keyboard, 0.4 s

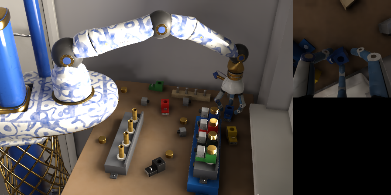R 341 902 1204, 0 100 0, 98 0 19, 53, tips 0 -35 147, 29 17 146, -30 17 147. Base. Camera 1758, 0 58 82, 100 0 0

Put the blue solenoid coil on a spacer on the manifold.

> f3 x3 thumb 0 3 0 index -2 -1 0 middle 2 -1 0
